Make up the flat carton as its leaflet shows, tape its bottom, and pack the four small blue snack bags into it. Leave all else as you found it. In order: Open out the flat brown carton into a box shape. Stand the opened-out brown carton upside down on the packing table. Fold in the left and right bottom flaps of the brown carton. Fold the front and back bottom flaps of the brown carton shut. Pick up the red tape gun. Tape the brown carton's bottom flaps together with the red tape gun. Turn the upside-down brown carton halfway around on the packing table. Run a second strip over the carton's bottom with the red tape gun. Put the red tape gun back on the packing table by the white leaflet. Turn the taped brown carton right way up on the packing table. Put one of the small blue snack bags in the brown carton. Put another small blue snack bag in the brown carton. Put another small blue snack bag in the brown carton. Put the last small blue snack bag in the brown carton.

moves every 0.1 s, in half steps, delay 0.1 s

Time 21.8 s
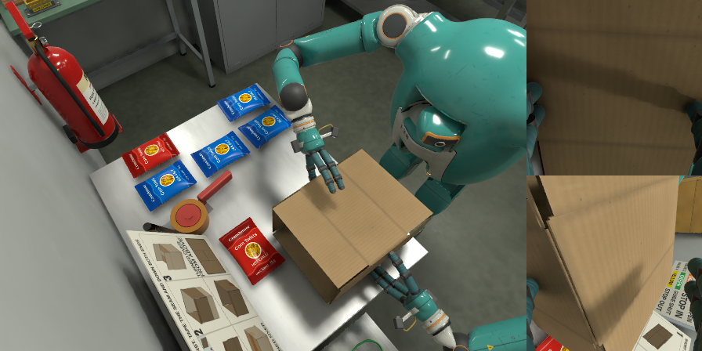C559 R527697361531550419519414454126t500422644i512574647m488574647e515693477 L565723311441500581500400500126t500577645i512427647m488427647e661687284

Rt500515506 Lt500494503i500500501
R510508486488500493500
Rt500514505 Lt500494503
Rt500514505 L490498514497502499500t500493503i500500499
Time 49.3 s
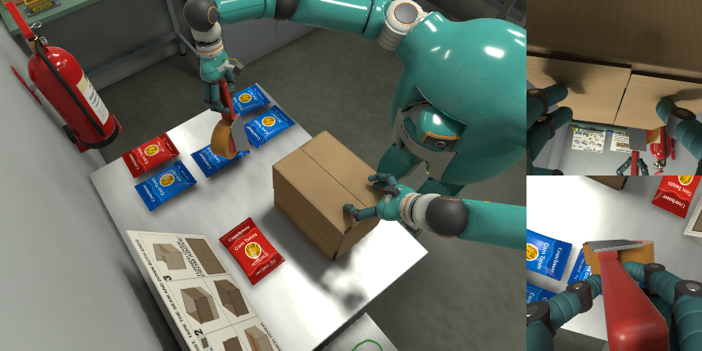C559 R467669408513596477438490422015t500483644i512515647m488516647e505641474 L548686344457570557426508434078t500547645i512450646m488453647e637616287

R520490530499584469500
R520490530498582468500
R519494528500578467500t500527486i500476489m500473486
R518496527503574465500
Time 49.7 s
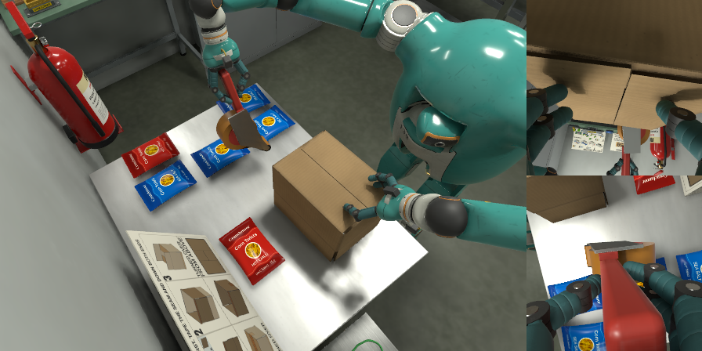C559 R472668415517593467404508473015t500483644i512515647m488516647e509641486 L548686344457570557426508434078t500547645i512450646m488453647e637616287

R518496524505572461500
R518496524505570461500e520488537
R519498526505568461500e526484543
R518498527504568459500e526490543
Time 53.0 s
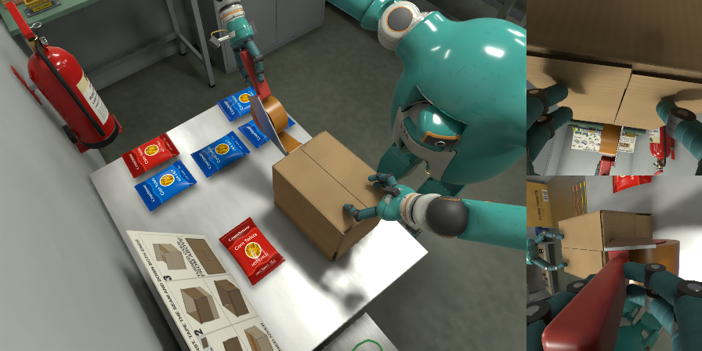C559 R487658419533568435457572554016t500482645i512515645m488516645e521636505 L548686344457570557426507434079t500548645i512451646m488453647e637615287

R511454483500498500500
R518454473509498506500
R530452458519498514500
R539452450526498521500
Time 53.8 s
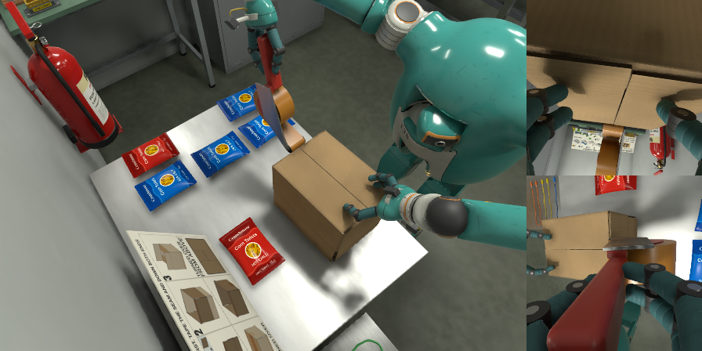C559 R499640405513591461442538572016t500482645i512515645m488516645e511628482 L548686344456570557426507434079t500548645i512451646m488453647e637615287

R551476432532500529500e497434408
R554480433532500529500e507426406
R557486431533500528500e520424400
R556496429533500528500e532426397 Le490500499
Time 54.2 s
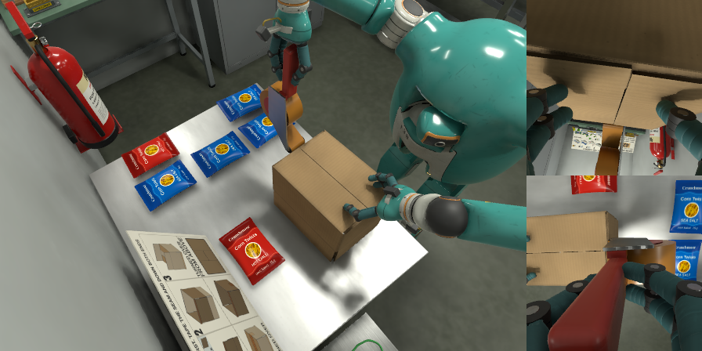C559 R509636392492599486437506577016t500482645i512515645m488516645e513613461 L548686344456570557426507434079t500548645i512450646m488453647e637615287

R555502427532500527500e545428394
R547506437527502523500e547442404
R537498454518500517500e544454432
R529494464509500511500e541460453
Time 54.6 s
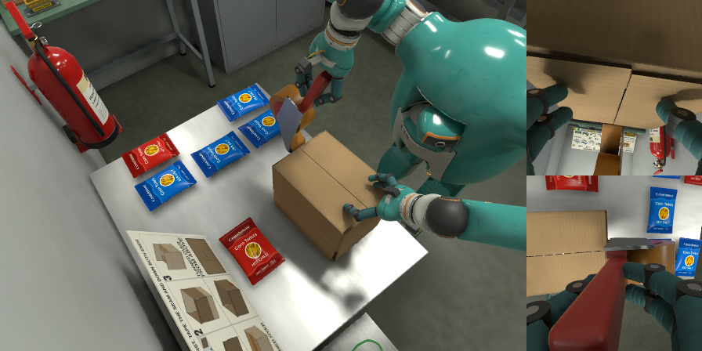C559 R520636379473596510439475575016t500482645i512514645m488515645e522600441 L548686344456570557426507434079t500548645i512451646m488453647e637615287

R526502466510500508500e538470456
R529500464506498506500e542468458
R533498456504498502500e548466461
R537500451e553468460
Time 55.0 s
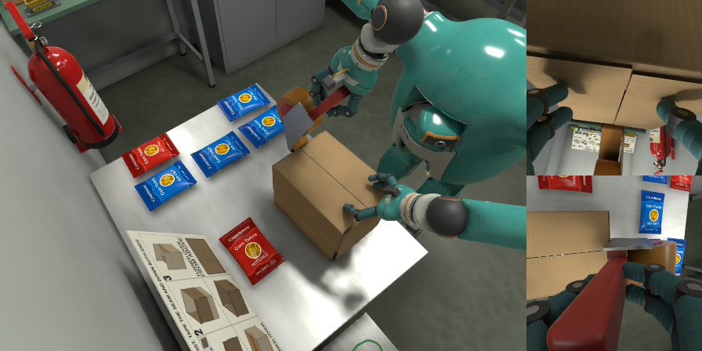C559 R526636371467593516441466573016t500482645i512514645m488516645e532593432 L548686344456570557426507434079t500548645i512451646m488453647e637615287

R539502447e552476456
R539502447497500499500e543488450
R543502445e535500448
R543502445t500531482i500480493m500476490e535504448
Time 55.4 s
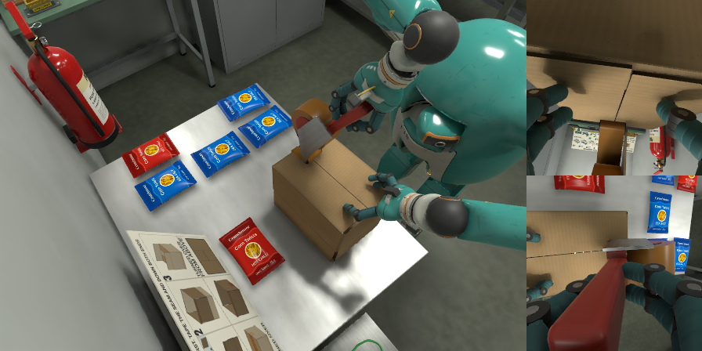C559 R535636360467593517441465573016t500482645i512514645m488516645e542590421 L548686344456570557426507434079t500548645i512451646m488453647e637615287

R543502445
R543500445496500498500
R543500445
R532502457
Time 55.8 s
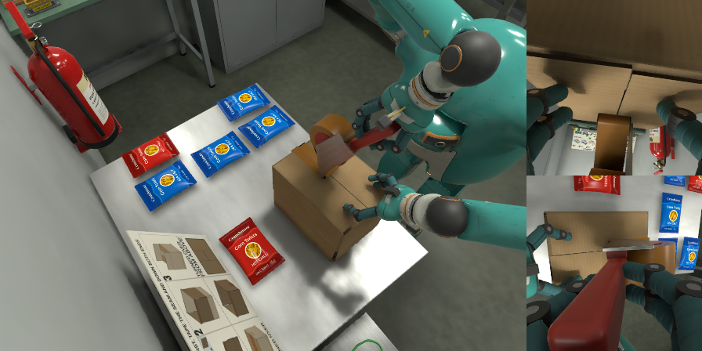C559 R545636348467593516441466573016t500482645i512514646m488516645e551592409 L548686344456570557426507434079t500548645i512451646m488453647e637615287

R514502478
hold
hold
R482480517503500501500
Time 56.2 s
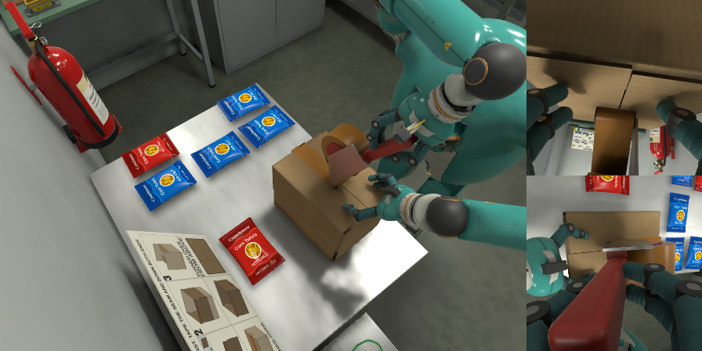C559 R548635344467593516441466573016t500482645i512514646m488516645e553593407 L548686344456570557426507434079t500548645i512451646m488453647e637615287

R466460535504500502500
R453454553497500499500
R445456565491500494500t500527484i500475488m500472487e457470576
R441462573487500487500
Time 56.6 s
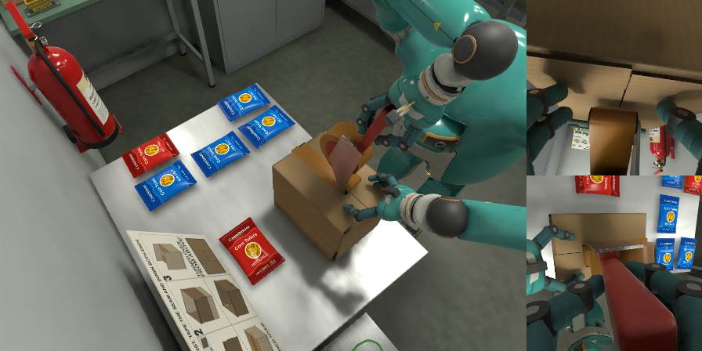C559 R541628353467593515440467573015t500485643i512517648m488518647e547589418 L548686344456570557426507434079t500548645i512451646m488453647e637615287

R437468578482500483500
R432476581479500483500
R428482584479500483500
R426494587479500483500t500526486e447524619
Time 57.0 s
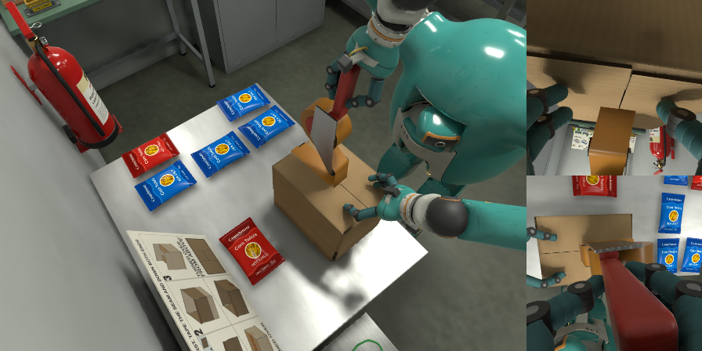C559 R527622370479598501437486577015t500485643i512517648m488518647e532589443 L548686344456570557426507434079t500548645i512451646m488453647e637615287

R423504590478500481500e455532621
R422512592477500479500 L501508502
R422514592476500478500 L501498502
R423520594475500476500 L500480500
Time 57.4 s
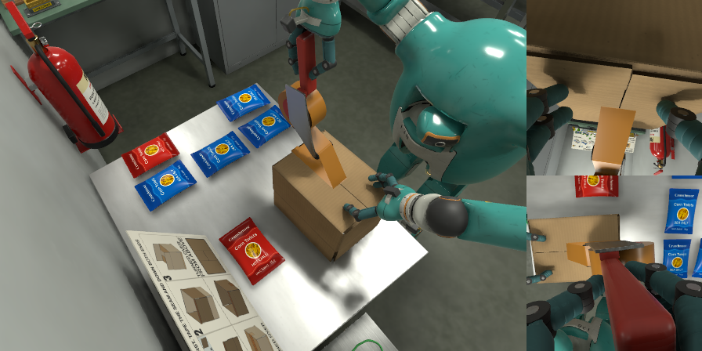C559 R511624390494598483437509577015t500485643i512517648m488518647e523599469 L548686344457570557426508434079t500548645i512452647m488453647e637615288

R425524593473500477500 L498464504498500497500t500501500i500500499m500499500
R429534588479500483500 L484466520485502488500t500501500i500499500
R433544583485500488500e505542569 L468478538472502480500i500499500
R433554580492500491500 L455486551461504473500
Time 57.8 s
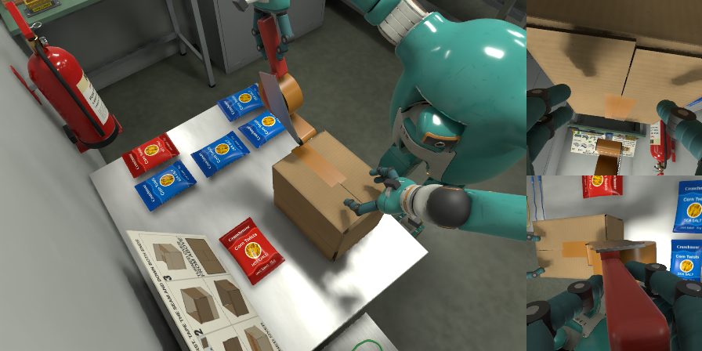C559 R495631409508594466440532573015t500485643i512517647m488518647e522612489 L546680347462577552425508434079t500548645i512452647m488453647e630605295

R436558576493500493500 L449492560454506471500
R447564564494500494500 L445500565453506469500
R458570552494500494500 L442510568453504469500
R469576537493500493500 L439520571454504471500
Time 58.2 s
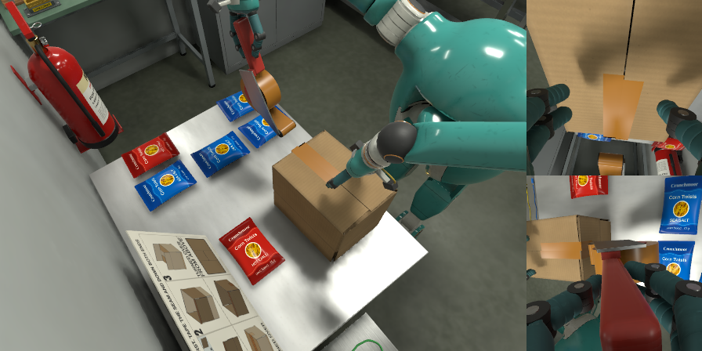C559 R483644425513591461442539571015t500484644i512516647m488517647e523620498 L535679360484596524424503435079t500548645i512452647m488453647e604593324

R479576526491500494500 L444528571458504473500
R490548514495500496500 L466520547475504483500
R498514504 L489508517491502494500
hold
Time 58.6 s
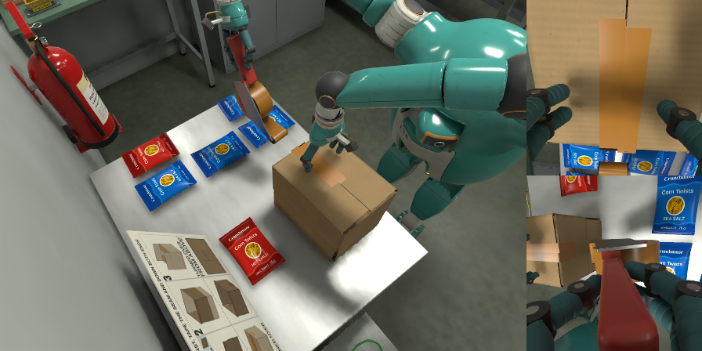C559 R478657430516589457443544570015t500484644i512516647m488517647e524623502 L525683372500600500423500437079t500548645i512452647m488453647e590598344

hold
hold
hold
R501498502497500499500 L499502503
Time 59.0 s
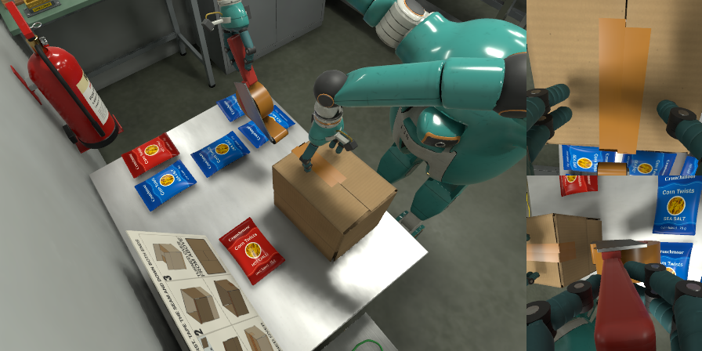C559 R479657429516589457443544570015t500484644i512516647m488517647e524623502 L526683371500600500423500437079t500548645i512452647m488453647e590598344

R501498502
L500502500
hold
hold
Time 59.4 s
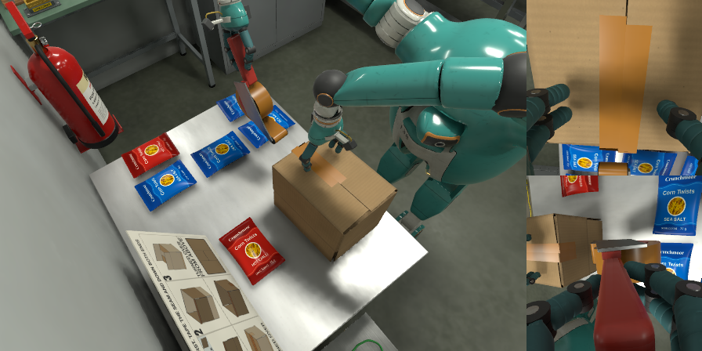C559 R479657429516589456443544569015t500484644i512516647m488517647e524624502 L525683371500600500423500437079t500548645i512452647m488453647e590598344

hold
Lt500503500i500497500m500497500
Lt500517499i500483499m500483499
Rt500526486i500475488m500472486 Lt500537493i500464493m500463493
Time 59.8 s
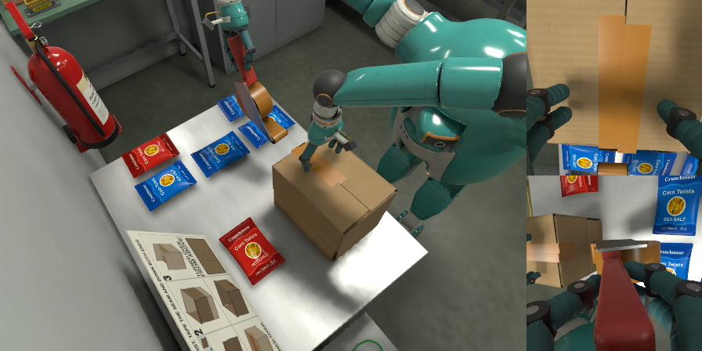C559 R479657429516589456443544569015t500484644i512516647m488517647e524624502 L525683371500600500423500437083t500550645i512450647m488451647e589598344

Lt500545483i500458487m500457487
Lt500536481i500463483m500463483
Lm500478486
hold
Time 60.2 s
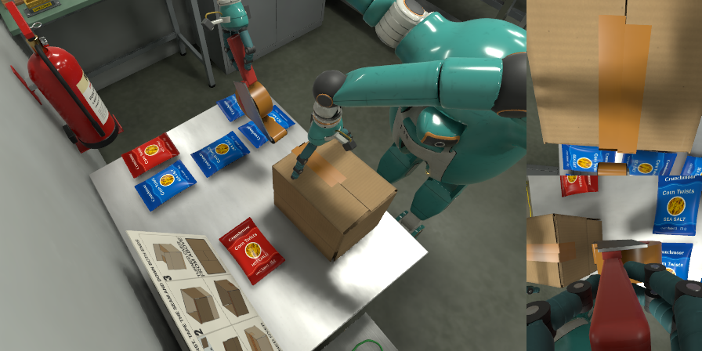C559 R479657429516589456443544569015t500484644i512516647m488517647e524624502 L525683371500600500423500437126t500594633i512404634m488404634e589598344

Lt500507494i500496497m500496497
hold
L499512498
L494534492
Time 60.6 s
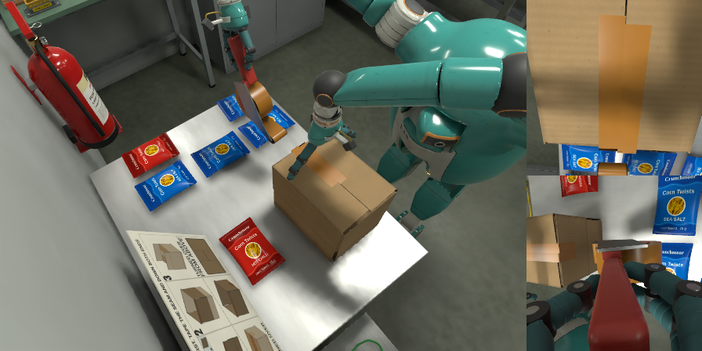C559 R479657429516589456443544569015t500484644i512516647m488517647e524624502 L525683371500600500423500437126t500602626i512397629m488398629e589599344

L493548490500502500500
L496544493
L501536497
L502532499
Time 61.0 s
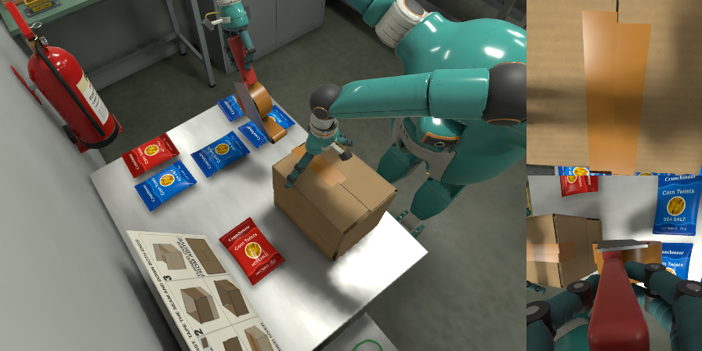C559 R479657429516589456443544569015t500484644i512516647m488517647e524624502 L524692370500600500422500437126t500603626i512397629m488398629e586603343

L500524500
L500514500t500499500i500502501
Lt500498501
Lt500498501i500504503m500503502
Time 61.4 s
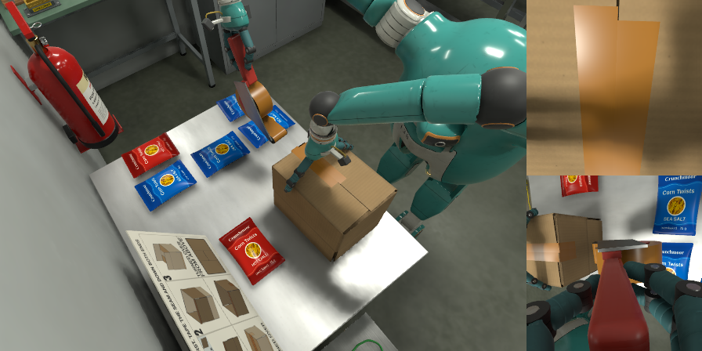C559 R479657429516589456443544569015t500484644i512516647m488517647e524624502 L524695370500600501422501437126t500603625i512396627m488395627e585604343

L502508499498500501500m500504503
Li500504503
Lt500498501
L507508503498516501500i500504503m500504503
L516508506498542501500
L523508509498564501500i500505503e508494490
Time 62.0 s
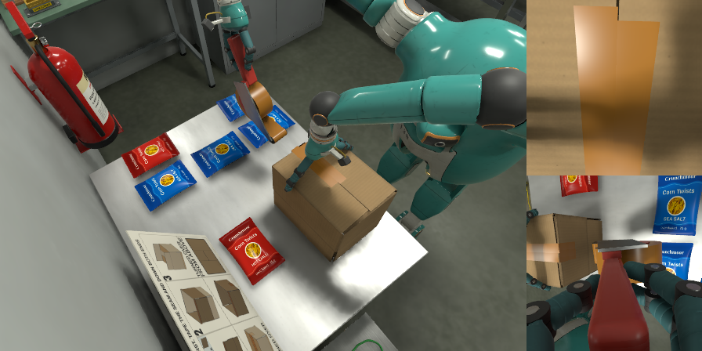C559 R479657429516589456443544569015t500484644i512516647m488517647e524624502 L525695370500600501417501444126t500602625i512396627m488397628e586604342

L527508511498572501500m500504503
L527508508498572501500i500505503
L529508500501572502500i500505503m500504503
L528508496501572502500
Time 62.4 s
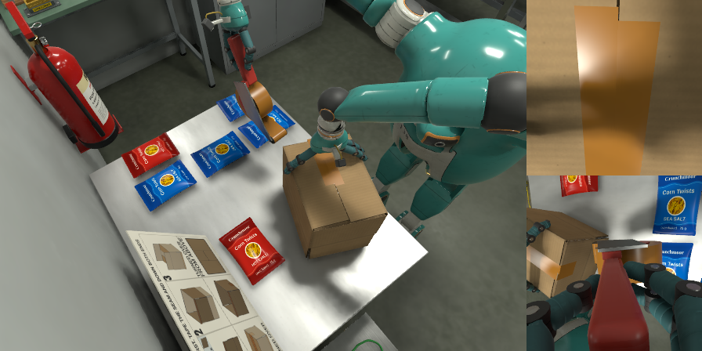C559 R479657430516589456443544569015t500484644i512516647m488517647e524624502 L530695373500600500400500490126t500602625i512397628m488397628e587603337

L527508494501572502500m500504503
L526508492501574502500i500505503
L524508486501574502500
L524508482501572502500e513506465
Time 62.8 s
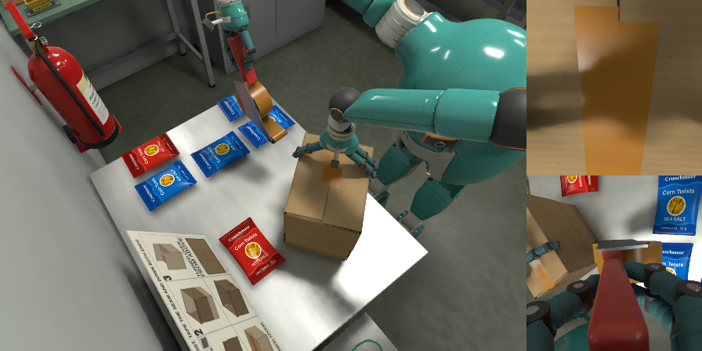C559 R479657429516589456443544569015t500484644i512516647m488517647e524624502 L536695371501600501409500541126t500602625i512397628m488397628e589605330

L523508480501572502500t500498502m500505503e512506468
L519508478501574502500t500497502
L512508475503574501500t500497502i500505503m500504503
L510508472503572501500
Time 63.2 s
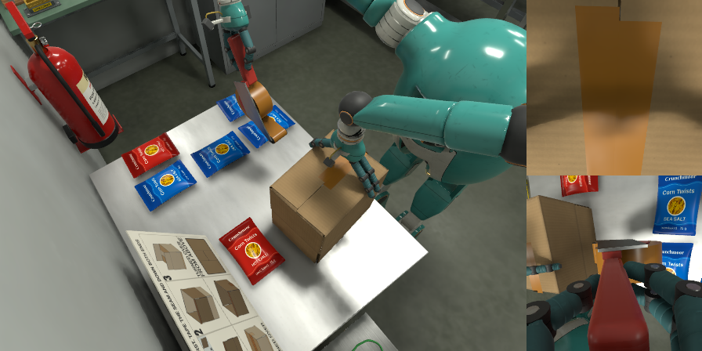C559 R479657430516589456443544569015t500484644i512516647m488517647e524624502 L540695367500600499441501581126t500603625i512398629m488398629e592607323

L510508472503572501500i500504503
L507508471503572501500t500496503e512520463
L500508471503572501500e511520466
Rt500526487i500475488m500472486 L497506471504572499500e507528467
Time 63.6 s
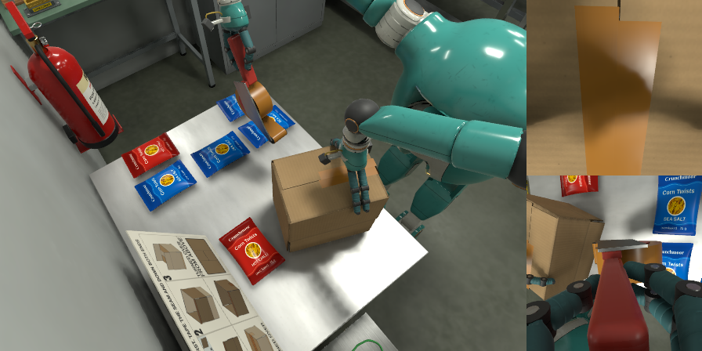C559 R479657429516589456443544569015t500484644i512516647m488517647e524624502 L542696361500600499489501599126t500603625i512397628m488398628e594610316

L495506470504572499500t500495503e507530467
L490506471504572499500e504528473
L484506472503572498500e502528477
L482506476503572498500m500504503e500530478
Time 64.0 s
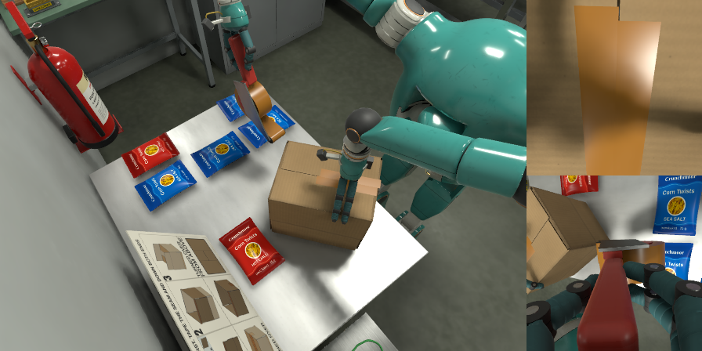C559 R479657429516589456443544569016t500483645i512515646m488516646e524623502 L540696355499600499540501592126t500602625i512397628m488397628e595615311

L480506477503572498500e498530482
L484506479513562506500i500506504e516528466
L491506489530544521500
R501508494498500497500 L498508497544526533500
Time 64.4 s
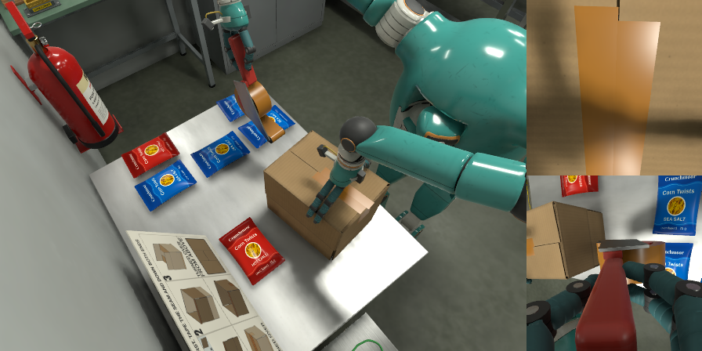C559 R479657430516589456443544569016t500483645i512515646m488516646e524624502 L536696351494600504577501564126t500602625i512397628m488397628e599620303

R498522487493502493500 L500506500553514539500
R495538482488502489500 L501508502557508539500
R491546479485502488500 L501510502559504538500i500503502
R493536483487502492500 L500510500546504529500t500496503i500501501m500506504
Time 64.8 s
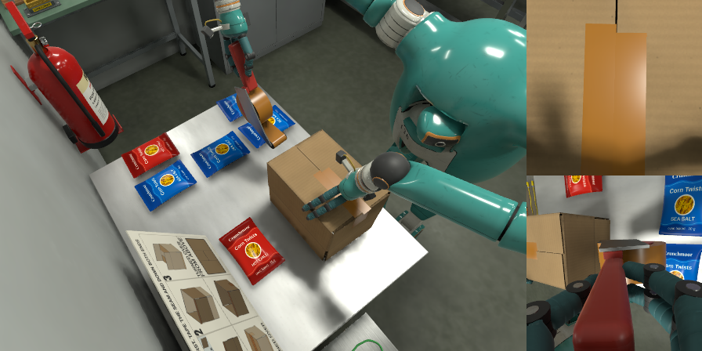C559 R478663426520585451447552567016t500483645i512515646m488516646e523626502 L535695352467585540581504559126t500602625i512401631m488396627e618634286

R497516492 L502512499523502513500e532538479
L502514499508502502500i500497498m500507505e508514494
R498498501499500498500t500528485i500477489m500474487 Li500497498e499510498
Li500497498
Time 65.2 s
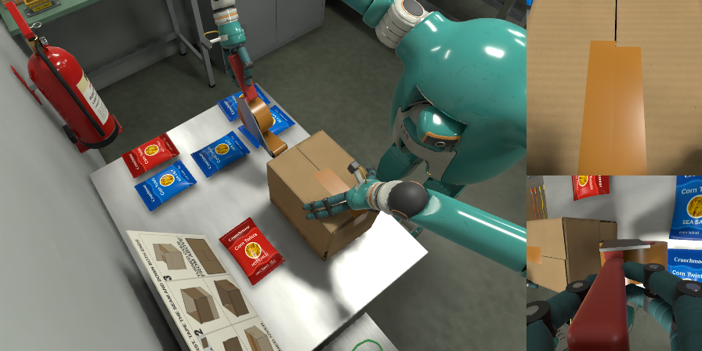C559 R478667425522582447449556565016t500482645i512515646m488515646e522626502 L535694352457575551581505559126t500602625i512400630m488397628e622637284

Lm500507505
Li500499499
hold
R501496497
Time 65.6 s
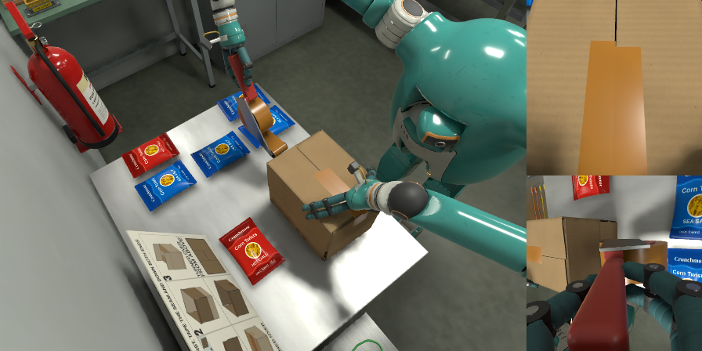C559 R478667425522582447449556565016t500482645i512515646m488515646e522626502 L535694352457575551581505559126t500602625i512398629m488397628e622637284

R501494497 Lm500508506
hold
R499498498
hold
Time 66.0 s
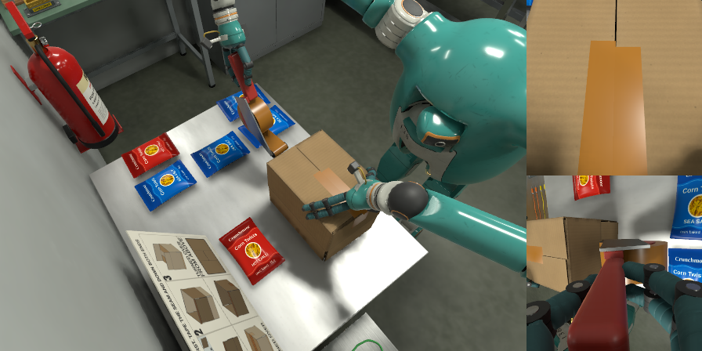C559 R478666424522582447449556565016t500482645i512515646m488515646e522626502 L535694352457575551581505559126t500602625i512398629m488397628e622637284

R502498499 Lm500509506
R517498493498502501500 Lt500497503
R533498488496506501500 L503514501
R531500489488506493500 Lm500509506
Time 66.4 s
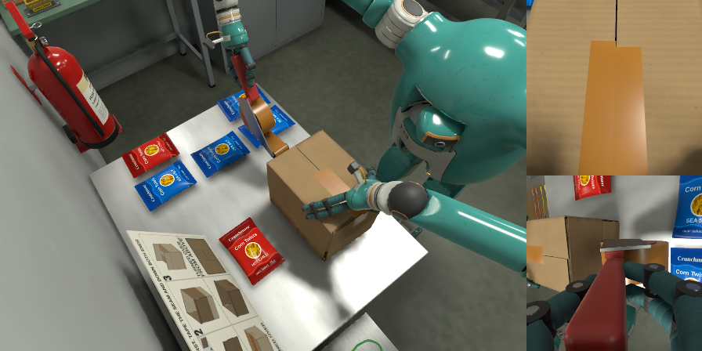C559 R482666423521582446450556566015t500482645i512515646m488515646e524626504 L535694352457575551580505559126t500603625i512398629m488397628e622637284

R519500492480502484500 L503514501
R507500496474500479500 Lt500495504
R501500494471500478500
R499500496478500486500t500529484i500478490m500475489
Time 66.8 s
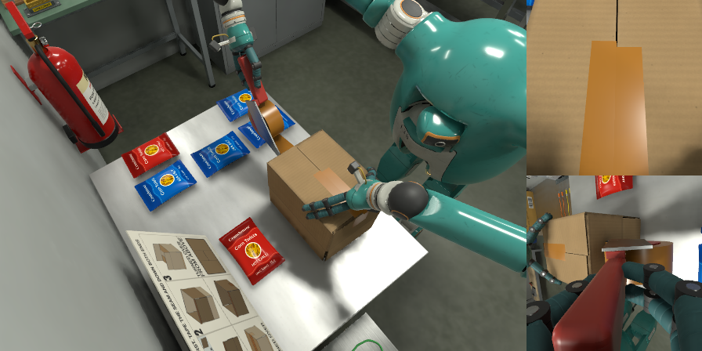C559 R484666422529568433459572556016t500482645i512514645m488515645e525628507 L535694352457575551580505559126t500603625i512398629m488398628e622637284

R502496496
hold
Lt500494504
hold
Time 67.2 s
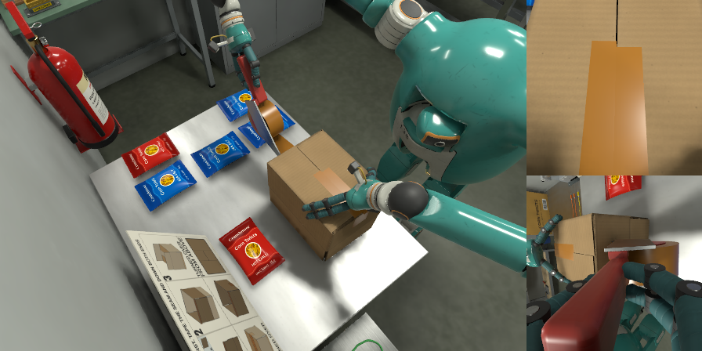C559 R484666422530567432459573555016t500482645i512515645m488516645e526629507 L535694352457575551581505559126t500603625i512398629m488398628e622637284

R504488492
R504476492495500496500
R506464491
R506458491495498496500 Lm500508506
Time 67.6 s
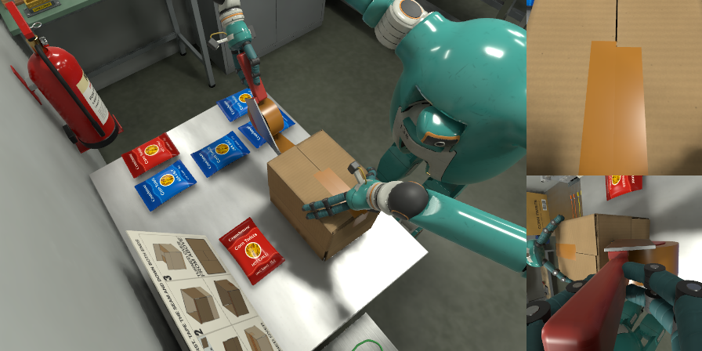C559 R485662422529568432459573555016t500482645i512515645m488516645e526628507 L535694352457575551581505559126t500602625i512398629m488398628e622637284

R506456491496498498500
R507456488e500486493 Lm500508506
R508454487497500499500 Lt500495504
R511452483501500502500
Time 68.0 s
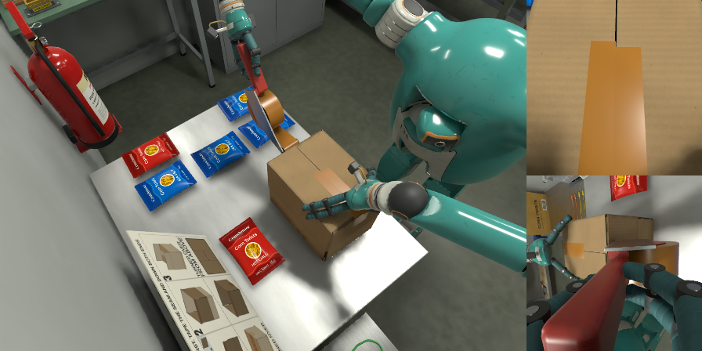C559 R485653421528570434458571557016t500482645i512515645m488516645e526625506 L535694352458575551581505559126t500602625i512398629m488397628e622637284

R522454468513498508500
R532452455523498516500 Lm500509507
R538454448529500522500
R538456446530500523500 Lm500510507
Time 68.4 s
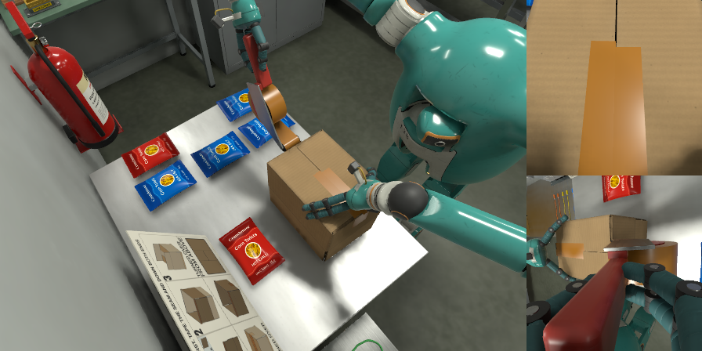C559 R491644414518583448450554568016t500482645i512514645m488515645e523620499 L535694352458574552581505559126t500602625i512398629m488397628e622637284

R541462442530500523500t500530483i500479491m500476490
R543470438531500525500
R548474435534500526500e494442418 Lm500510507
R548476432534500526500e502436410
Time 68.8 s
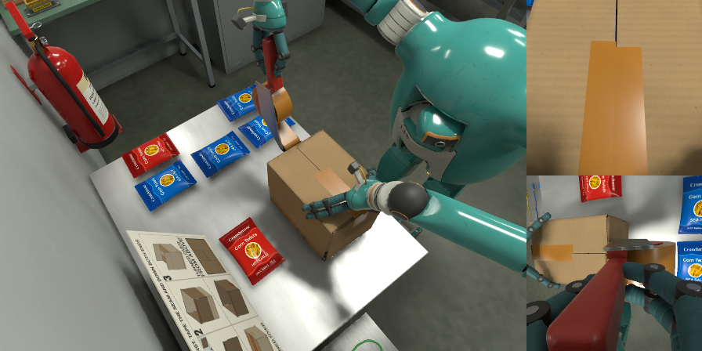C559 R500638401501596471442524578016t500482645i512514645m488515645e520609484 L535694352458575551581505559126t500602625i512398629m488397628e622637284

R550482431532500527500 Lt500494505
R550490431532500527500
R552498430534500526500 Lm500510507
R551502428533500524500
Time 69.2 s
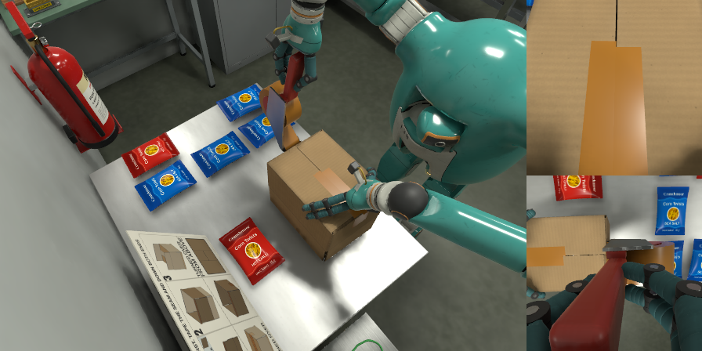C559 R511636387481598497441491580016t500482645i512514645m488515645e523597461 L535694352458575551581505559126t500602625i512398629m488397628e622637284

R543502438525500519500
R534500453517500515500
R526500463512500511500
R523500466510500508500e526486449 Lm500511507
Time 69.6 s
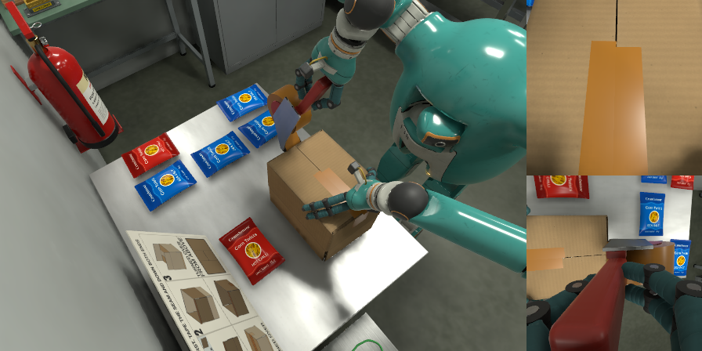C559 R518636377469594513443471577016t500482645i512514645m488515645e529593442 L535694352458575551581505559126t500603625i512398629m488397628e622637284

R528498462508498504500
R532498457504498502500 Lt500493505
R534502451 L503512501m500510507
R535502448500500500500 L505506497
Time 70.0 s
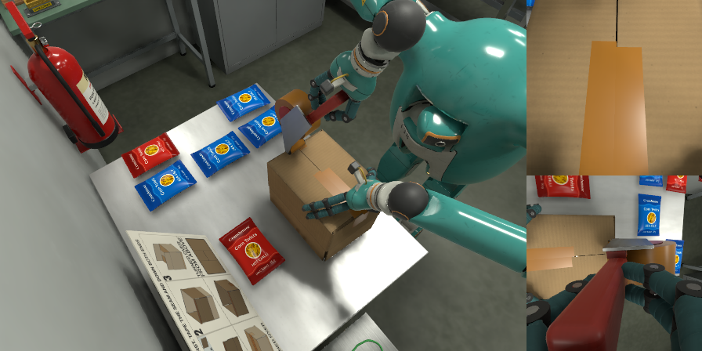C559 R525636368466592517444465575016t500482645i512514645m488515645e535591430 L535694352457574551581505559126t500602625i512398629m488398629e622637284

R538502446 L511490491
R543502442i500480492 L517468479
R546500439496500498500 L526454466t500494505m500508506
R546500439e542506444 L533456456t500499502m500503502
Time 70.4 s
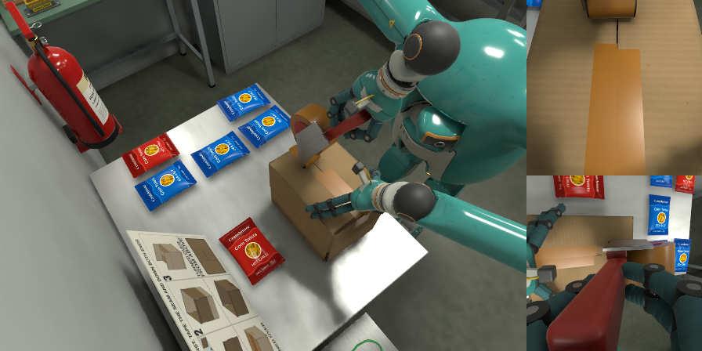C559 R534636355466592518444465575016t500482645i512514645m488515645e542592417 L538688347459575552581504558126t500597629i512398629m488406634e628635282

R546502439t500531482m500477491e546510443 L539460447t500504497m500494496
R543502442496500498500e543514445 L542466444t500505496m500492494
R528502462e527510465 L528480462t500504496m500493495
R510502486 L510492486m500496497
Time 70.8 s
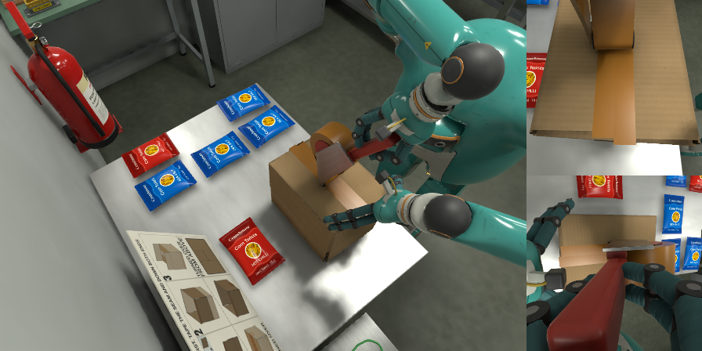C559 R543635344467593517444466575016t500482645i512514645m488515645e551595406 L547681337459574553581504559126t500601627i512398629m488400630e640634280

hold
hold
R483482518501500502500 L516492485503500501500t500497503i500504502m500504502
R468460538505500504500 L532484469508498502500t500489510i500513508m500513508
